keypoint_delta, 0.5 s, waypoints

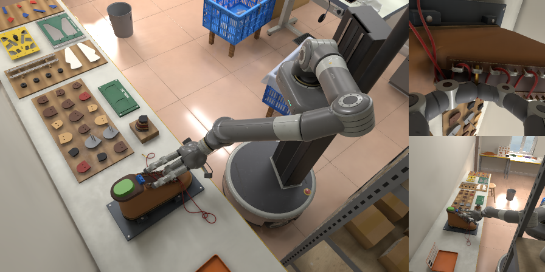R -85 999 509, -72 63 -29, -46 -74 -49, 0, tips 0 -11 159, 30 105 171, 0 8 161, -30 105 171. Base. Camera 1128, 4 82 57, 100 -5 0

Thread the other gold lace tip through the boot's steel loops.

R495499500523510478521511479t500503498i500500500m500494497r500500500 B500500500
